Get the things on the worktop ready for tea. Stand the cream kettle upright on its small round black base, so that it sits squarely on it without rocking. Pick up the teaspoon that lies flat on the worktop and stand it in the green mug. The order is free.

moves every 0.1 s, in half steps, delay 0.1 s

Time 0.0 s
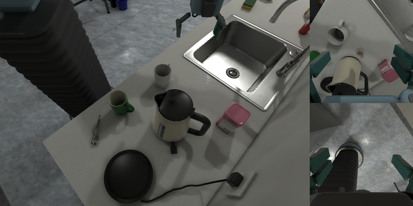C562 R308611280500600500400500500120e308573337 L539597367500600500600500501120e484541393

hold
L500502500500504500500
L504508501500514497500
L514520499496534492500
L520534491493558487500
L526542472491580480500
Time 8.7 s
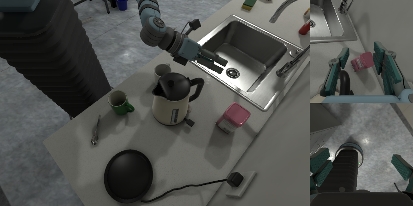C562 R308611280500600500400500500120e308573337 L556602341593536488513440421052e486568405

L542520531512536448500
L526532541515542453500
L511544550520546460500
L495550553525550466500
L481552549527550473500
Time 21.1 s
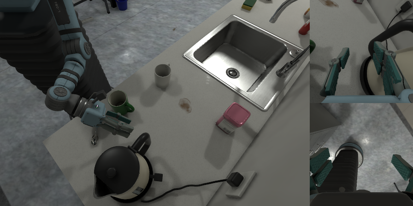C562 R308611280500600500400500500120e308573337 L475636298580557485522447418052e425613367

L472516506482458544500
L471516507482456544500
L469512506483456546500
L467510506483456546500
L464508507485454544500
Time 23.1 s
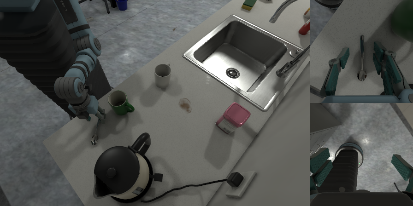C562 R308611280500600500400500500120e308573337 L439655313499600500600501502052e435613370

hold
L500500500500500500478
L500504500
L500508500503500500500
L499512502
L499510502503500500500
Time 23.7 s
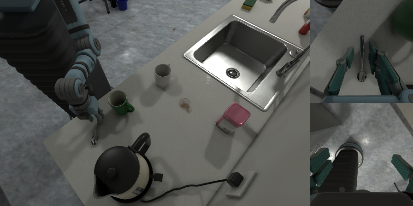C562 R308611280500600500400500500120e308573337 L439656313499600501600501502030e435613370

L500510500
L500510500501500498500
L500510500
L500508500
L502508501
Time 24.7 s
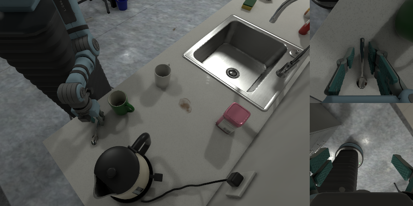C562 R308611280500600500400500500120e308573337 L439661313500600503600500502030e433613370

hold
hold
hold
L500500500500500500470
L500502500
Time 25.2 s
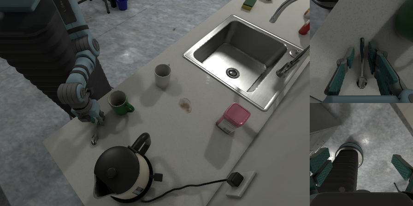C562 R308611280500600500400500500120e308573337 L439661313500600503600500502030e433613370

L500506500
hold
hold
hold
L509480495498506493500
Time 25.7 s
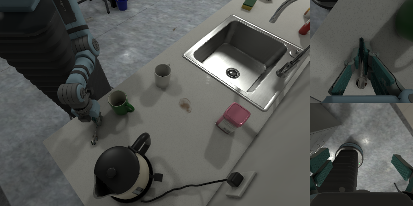C562 R308611280500600500400500500120e308573337 L439661313500600503600500502008e433613370

L523458491495514483500
L540452483498524467500
L553454479505532455500
L559450481512536448500
L561442485514536445500
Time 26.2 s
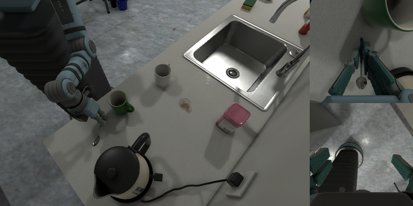C562 R308611280500600500400500500120e308573337 L450649308530595501593471478008e429611365

L559430491519534446500
L557422500526532446500
L552416512531528446500
L546414519536526447500
L536416529540520450500
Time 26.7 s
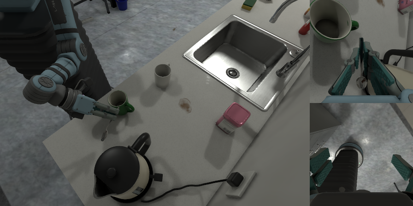C562 R308611280500600500400500500120e308573337 L463631309567574506565445448008e423610362

L527420537545516454500
L515426551551512456500
L506438562554508462500
L495456573558502467500
L486474577557498474500
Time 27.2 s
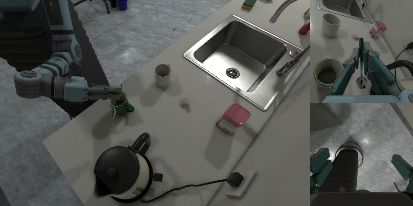C562 R308611280500600500400500500120e308573337 L468612323591536521536460416008e415614367

L483488569548498482500
L483498553534496489500
L490502531521496494500
hold
hold
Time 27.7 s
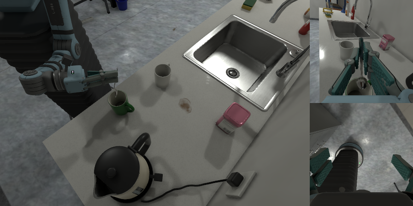C562 R308611280500600500400500500120e308573337 L465611335593520530534480408008e411619374

L500500500
hold
hold
L499500502
L497502503
hold
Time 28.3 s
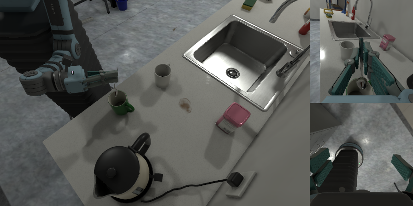C562 R308611280500600500400500500120e308573337 L465611335593520530534480408007e411619374

hold
hold
L501524498
L501550498
L498570496
L495576493
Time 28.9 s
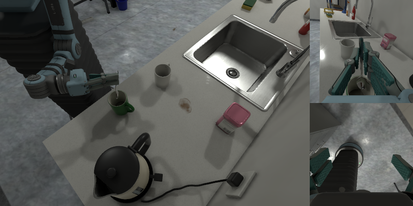C562 R308611280500600500400500500120e308573337 L465618335593519531534480408007e411620376

L494572492
L495564493
L498550496
L498538499
L500520500
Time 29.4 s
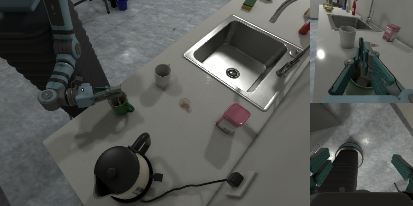C562 R308611280500600500400500500120e308573337 L464634333593519530534480408007e411619376

hold
L500500500
hold
L500498500500500500532
hold
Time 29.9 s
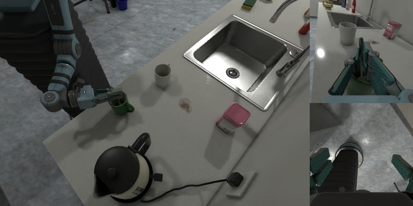C562 R308611280500600500400500500120e308573337 L464637333593521530534480408008e411619376

hold
L499500502
hold
hold
L498496499
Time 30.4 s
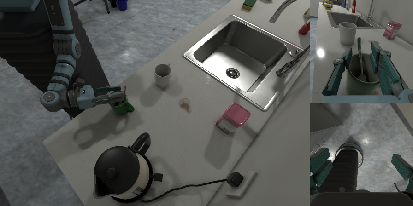C562 R308611280500600500400500500120e308573337 L464637333593521530534480408040e411619376

L482480493
L465460487
L462436480
L470420473
L486410470
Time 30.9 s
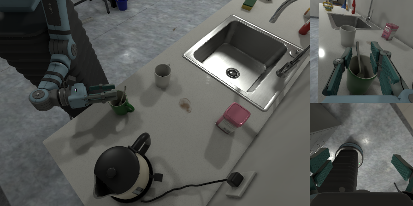C562 R308611280500600500400500500120e308573337 L457627330593521530534480408040e405617371

L500412472
L506426477
L505446484
L502470491
hold
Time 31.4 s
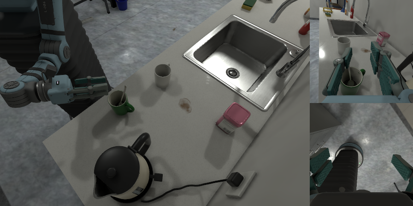C562 R308611280500600500400500500120e308573337 L457609324593521530534480408040e405612364

hold
hold
hold
hold
hold
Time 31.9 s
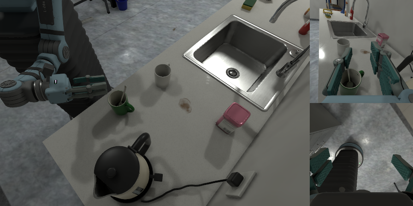C562 R308611280500600500400500500120e308573337 L457608323593521530534480408040e405611364

hold
hold
hold
hold
hold
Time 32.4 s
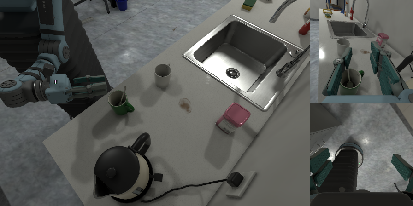C562 R308611280500600500400500500120e308573337 L457608323593521530534480408040e405611364

done
